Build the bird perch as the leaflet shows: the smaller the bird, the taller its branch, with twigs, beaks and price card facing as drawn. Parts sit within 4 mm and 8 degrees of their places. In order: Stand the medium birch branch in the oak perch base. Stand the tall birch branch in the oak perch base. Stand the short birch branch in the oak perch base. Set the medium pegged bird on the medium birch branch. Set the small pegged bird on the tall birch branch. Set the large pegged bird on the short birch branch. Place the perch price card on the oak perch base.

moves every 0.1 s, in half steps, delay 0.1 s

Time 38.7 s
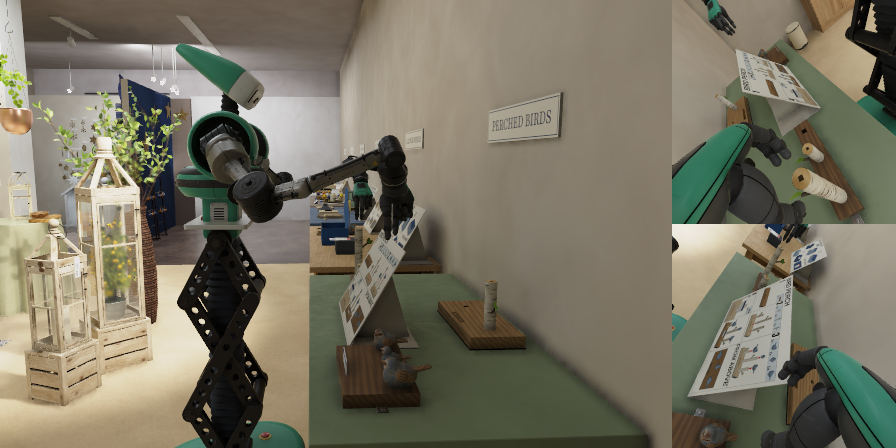C507 R533538559500600500525500597061t514509624i524585625m506585625r490540566l478539559e453516547 L523550751500600500496500600050t515486624i524421625m506421625r490459566l478461560e446522769

hold
L498518492
L497538484
L497554484
L498556490498500498500t500497500i500503500m500502500
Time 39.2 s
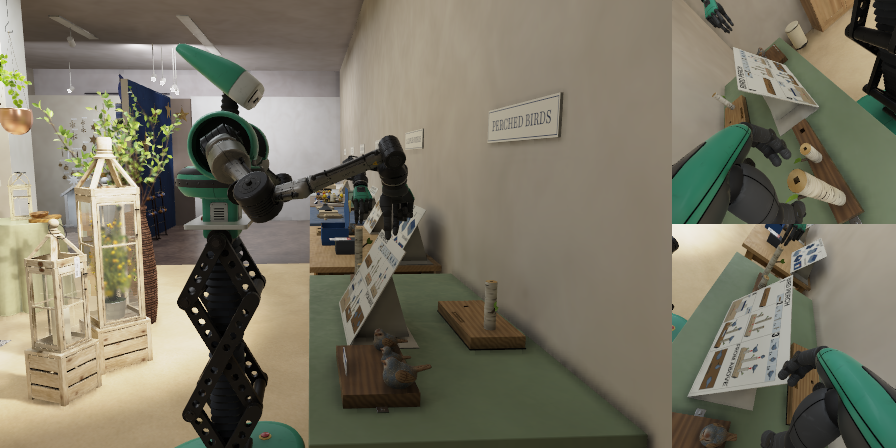C507 R533538559500600500525500597061t514509624i524585625m506585625r490540566l478539559e453516547 L523556748500600500496500600050t515486624i524421625m506421625r490459566l478461560e444525768

L498554496t500495500i500502500
L498544500t500498500i500502500
L500524502t500494500i500506500m501507500
Lt500490500i500512500m501512500
Lt500489500i500512500m500512500
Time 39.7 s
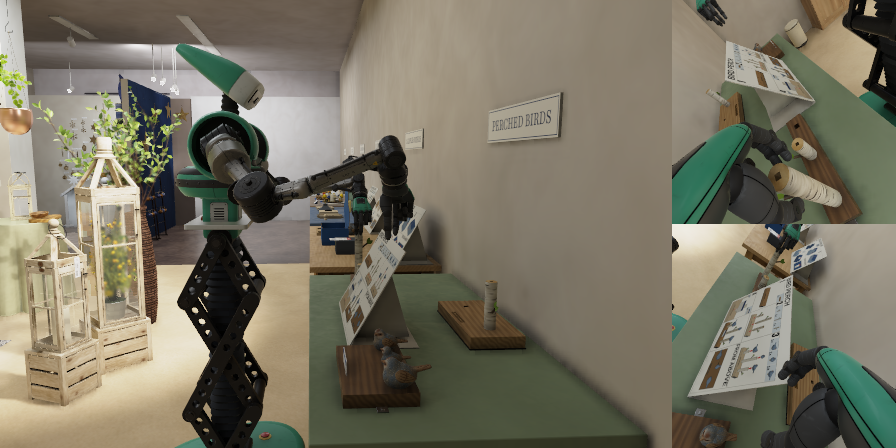C507 R533538559500600500525500597061t514509624i524585625m506585625r490540566l478539559e453516547 L522565748501600499496501600036t515479624i524428626m507428625r490459566l478461560e443527767

Lt500490500i500506500m500505500
Lt499500500i500503500
L500500500t501488496i499505498m500508497r500500499l501500499
Lt502476492i498512496m499515494r500500497l501500497
L500496500t503470489i498514495m499517493
L500476500t502475491i499511496m499514494r500500497
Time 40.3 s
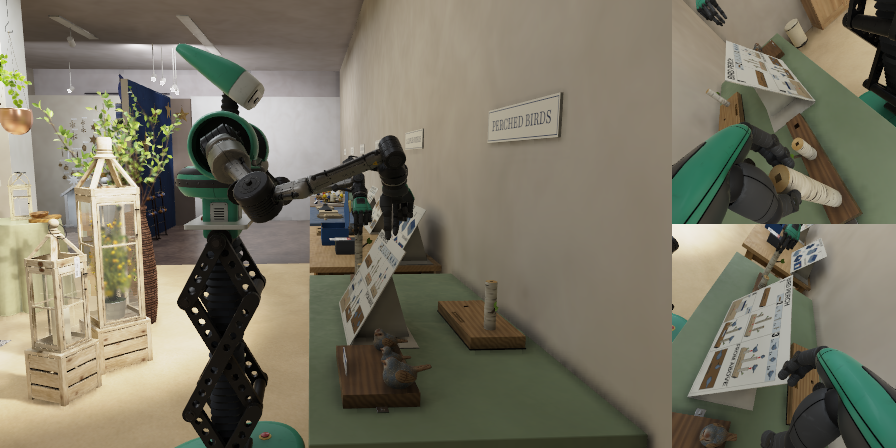C507 R533538559500600500525500597061t514509624i524585625m506585625r490540566l478539559e453516547 L523566748501600499496501600023t516473624i523436625m506433625r490459564l479461558e443527767

L500454500500498500500t501479493i499509497m500513495r500500497l501500498
L504446504500486500500t501480494i499509498l501500498
L510450508500470500500t501479493r500500497l500500498
L521458519500454500500t501476492i498510497m499514494r500500497l500500498
L533466528500444500500t502475492m499515494l500500498
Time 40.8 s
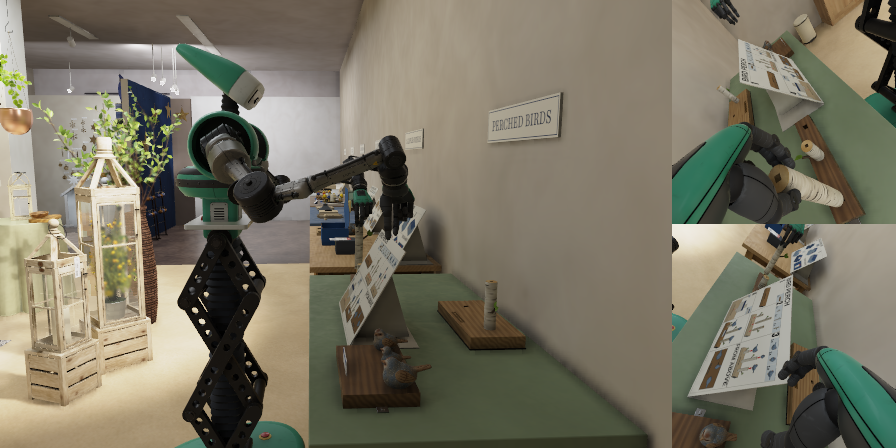C507 R533538559500600500525500597061t514509624i524585625m506585625r490540566l478539559e453516547 L524555749501600499483501598023t516473624i524437625m507433625r490460560l479461555e442525770

L540476536502438500500r500499497l500499498
L542482538502436500500t502477492i498509497m500514494l500499498
L544486538500436500500
L544490538500436498500t501478493m499513495r499499499l500499499
L544492538500436498500
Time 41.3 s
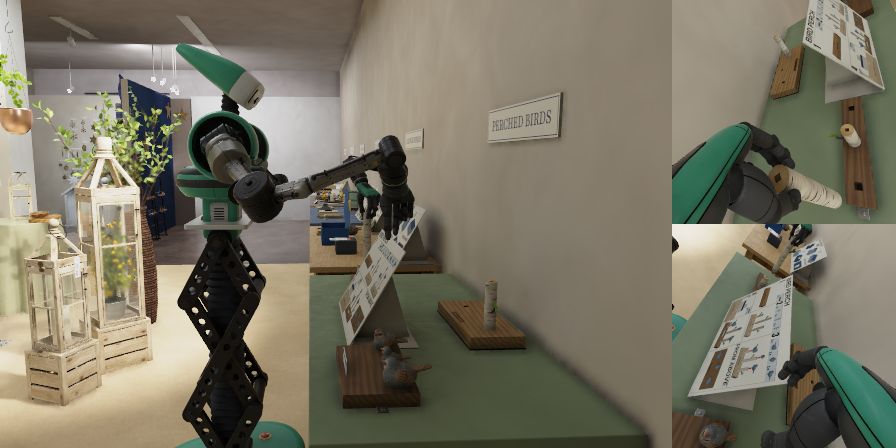C507 R533538559500600500525500597061t514509624i524585625m506585625r490540566l478539559e453516547 L534550758500600499434500576023t515473624i523437625m507433625r490459557l479460552e441524771

L544494540502436498500t501479493i499508497m499513495r499499499l500499499
L544494540502436500500r500498499
L544496540502436500500
L546498538500436498500t501478493i499509498m500514495
L546498538502438498500
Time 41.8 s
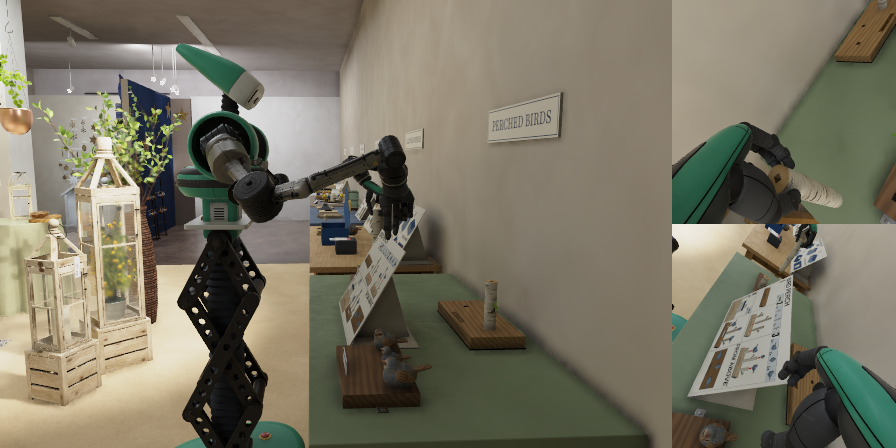C507 R533538559500600500525500597061t514509624i524585625m506585625r490540566l478539559e453516547 L545549768500600500404500529023t515473624i524437625m506433625r490457556l478458551e443524770

L544500540502436500500
L544500540502436500500
L544502540502436500500
L544500538502438498500t501480494i498508498m500513495
L542500536502440498500
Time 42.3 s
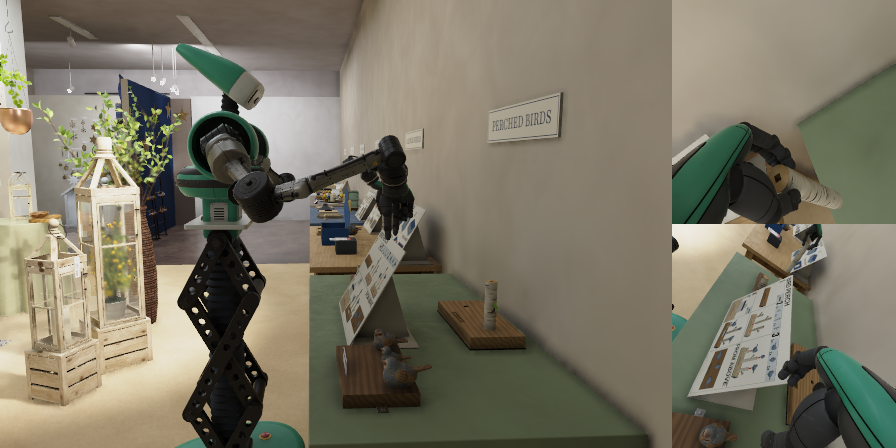C507 R533538559500600500525500597061t514509624i524585625m506585625r490540566l478539559e453516547 L556549778500600499403500475023t515473624i524437625m506433626r490457556l478458551e452523765

L537502532502446500500t501481495i498507498
L529502525502456500500t501482495m500512495
L521502519502468500500
L512500511i499506498
L504498504502494500500
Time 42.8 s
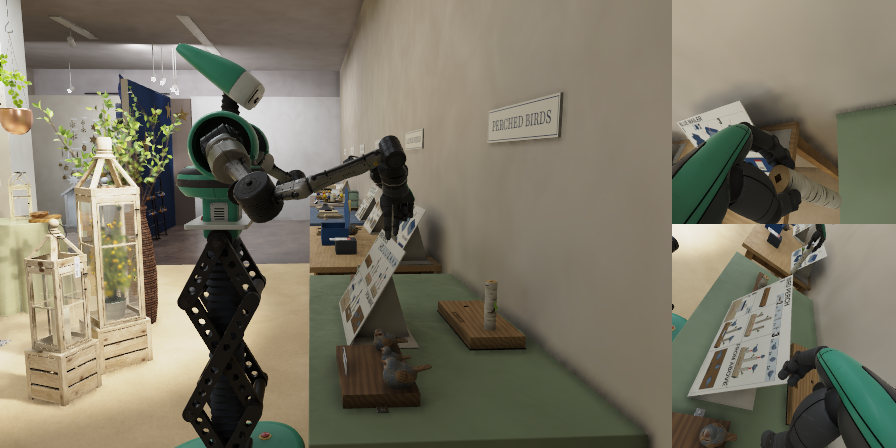C507 R533538559500600500525500597061t514509624i524585625m506585625r490540566l478539559e453516547 L564550785500600499420500441023t515473624i523437625m507433626r490457556l478458551e461519759

hold
hold
B500500499
B502495493
B504486481
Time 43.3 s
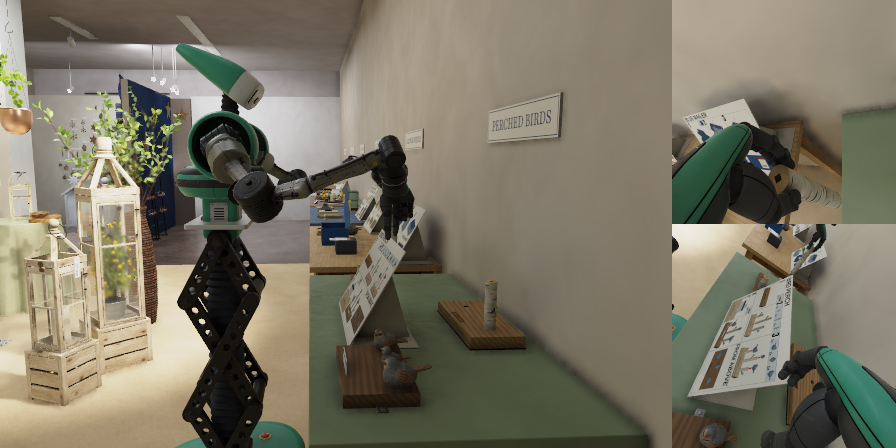C507 R532538559500600500525500597061t514509624i524585625m506585625r490540566l478539559e452516546 L565550785500600500420500440023t515473624i524437625m507433626r490457556l478458551e462519758

B507475466
B509465453
L502494484 B512456441
B513449432
B514444425
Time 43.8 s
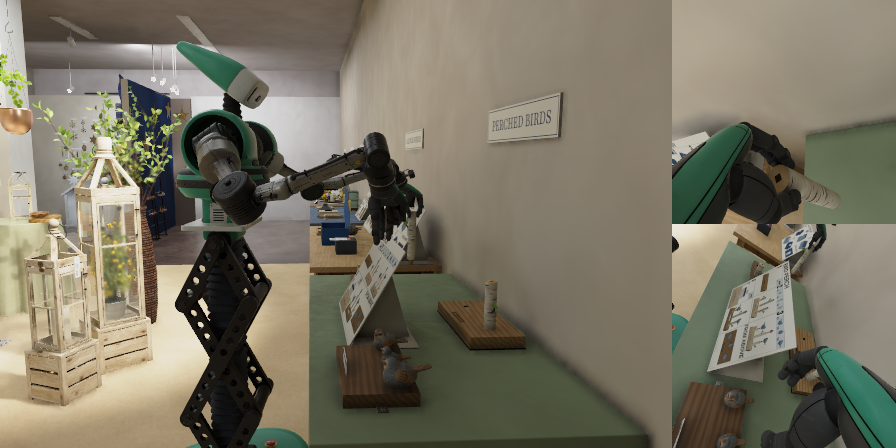C507 R521538527500600500539500592061t514509624i524585625m506585625r490540566l478539559e437516523 L587550745500600500412500453023t515473624i524437625m507433626r490457556l478458551e483519730

B514441421
B514440419
B514442421
B513445426
B512450433
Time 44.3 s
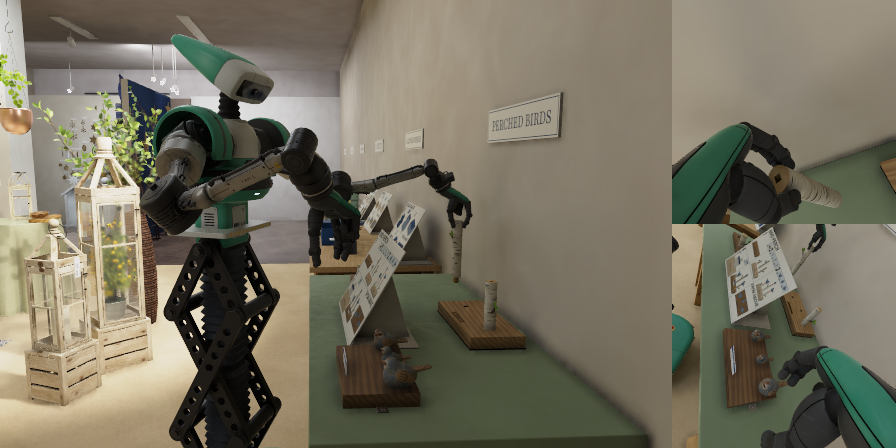C507 R488539473500600500563500578061t514509624i524585625m506585625r490540566l478539559e406516493 L610550666500600500402500478023t515473624i524437625m507433626r490457556l478458551e506519680

B511458443
B509467455
B507478469
B504488484
hold
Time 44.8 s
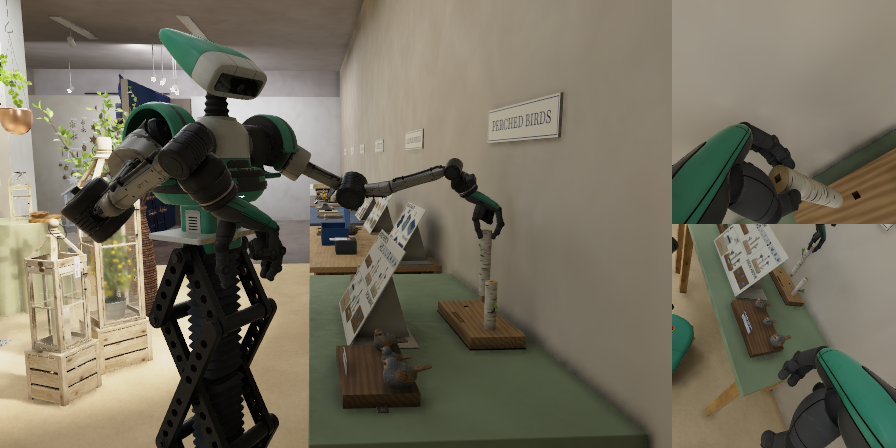C507 R461539446500600501575499567061t514509624i524585625m506585625r490540566l478539559e387516481 L612549616501600501400501494023t515473624i524437625m507433626r490457556l478459551e513519652

hold
hold
hold
hold
hold
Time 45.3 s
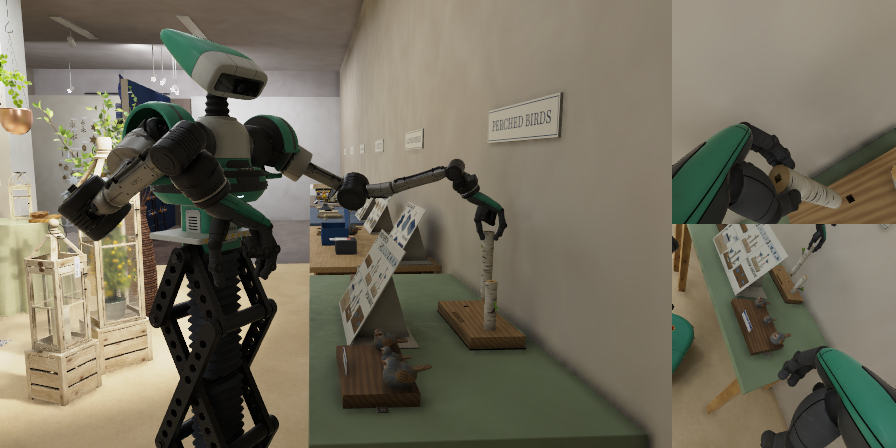C507 R461538447500600500575500566061t514509624i524585625m506585625r490540566l478539559e387516481 L613550616500600500400500495023t515473624i524437625m507433626r490457556l478459551e513519652

hold
hold
L500514493500502500500
L499528482499504498500
L498534478497506499500
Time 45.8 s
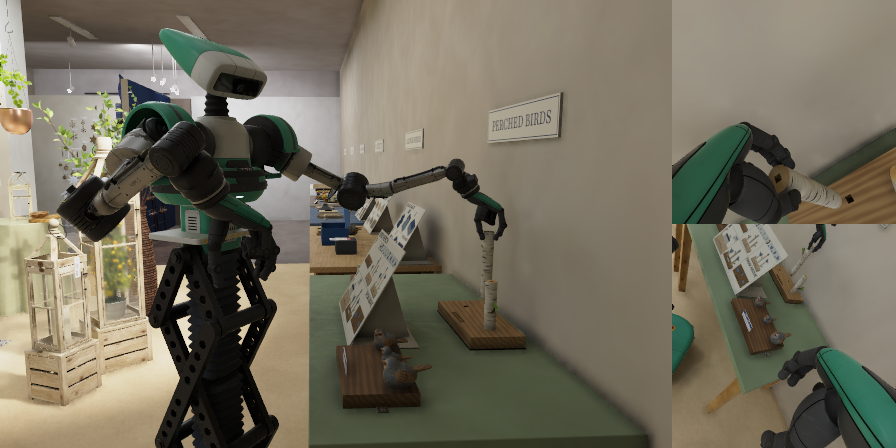C507 R461538447500600500575500566061t514509624i524585625m506585625r490540566l478539559e387516481 L613551615500600500400500495023t515473624i524437625m507433626r490457556l478458551e512520651

L497528480
L500516488500502500500
hold
hold
hold
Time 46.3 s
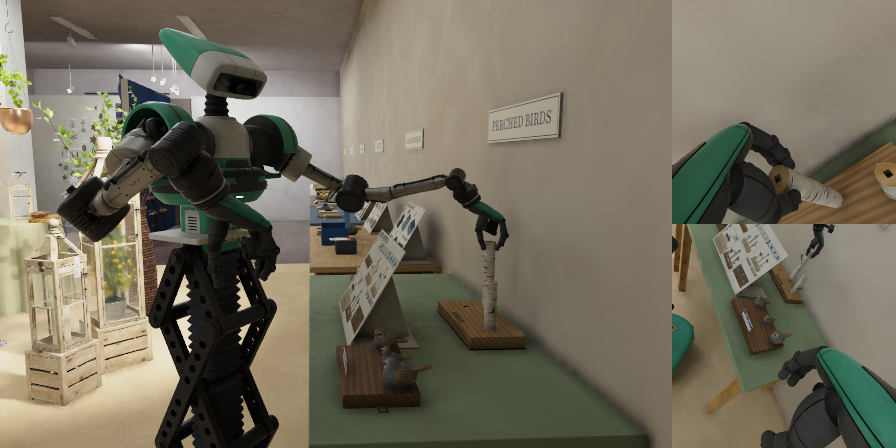C507 R461538446500600500575500566061t514509624i524585625m506585625r490540566l478539559e387516481 L613557612501600499400501498023t515473624i524437625m507433626r490457556l478458551e512521650

hold
hold
hold
hold
hold
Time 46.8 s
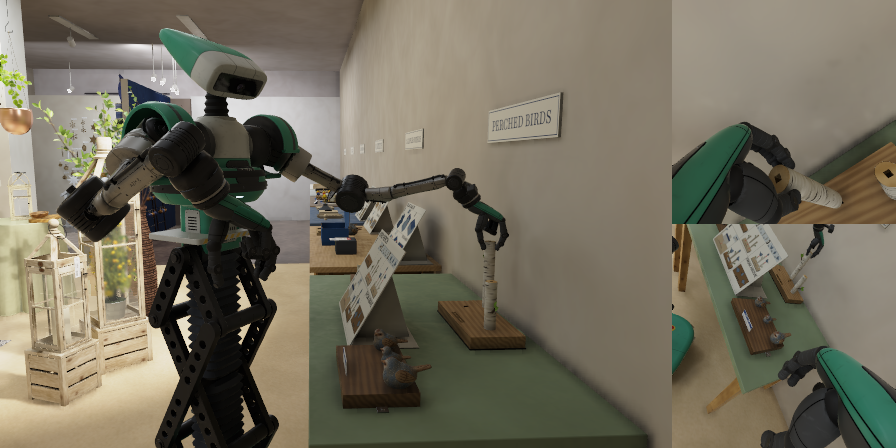C507 R461538446500600500575500566061t514509624i524585625m506585625r490540566l478539559e387516481 L613556612501600499400501498023t515473624i524437625m507433626r490457556l478458551e512521650

L497496499
hold
L500498500
hold
hold
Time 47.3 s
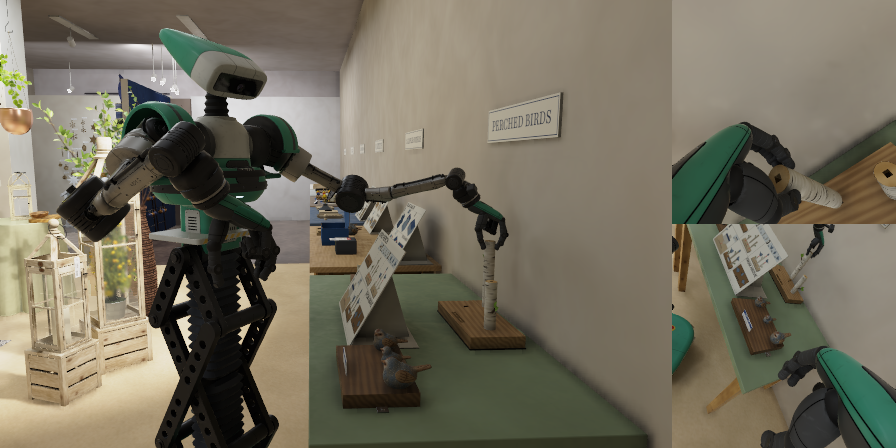C507 R461538446500600500575500566061t514509624i524585625m506585625r490540566l478539559e387516481 L613556612501600499400501498023t515473624i524437625m507433626r490457556l478458551e512521650

L499504498m499513495
L499510498
hold
L498504501
L498506501
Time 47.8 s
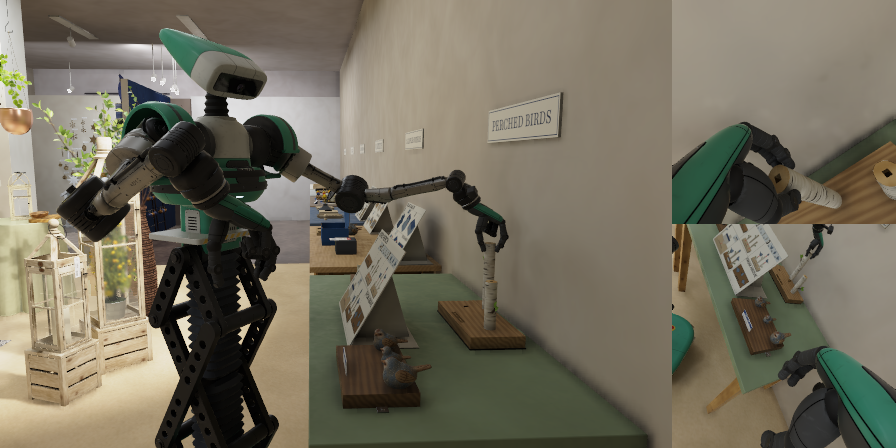C507 R461538446500600500575500566061t514509624i524585625m506585625r490540566l478539559e387516481 L613558611501600499400501498023t515473624i524437625m506433626r490457556l478458551e512522650

L498514501
hold
L500504500
hold
hold
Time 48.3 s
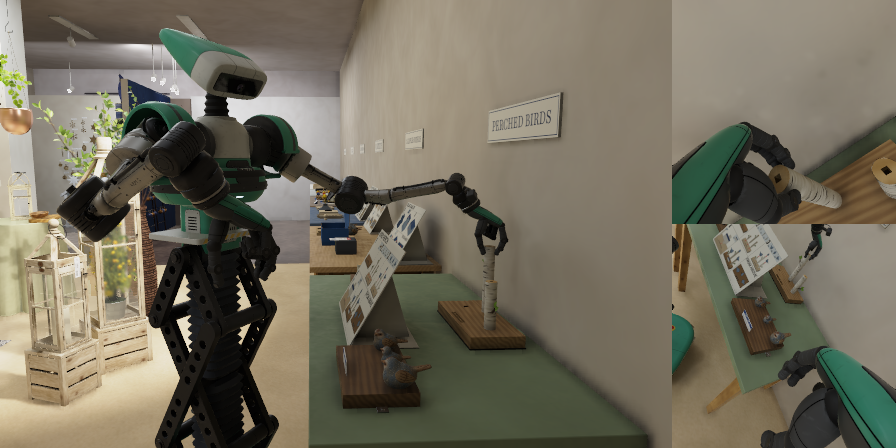C507 R461538446500600500575500566061t514509624i524585625m506585625r490540566l478539559e387516481 L613560611501600499400501498023t515473624i524437625m506433626r490457556l478458551e511522649

hold
L498508501
L498516501
L500522500
L500518500t501486496i499504498m500510496
L500510500t500495499i500502500m500503499
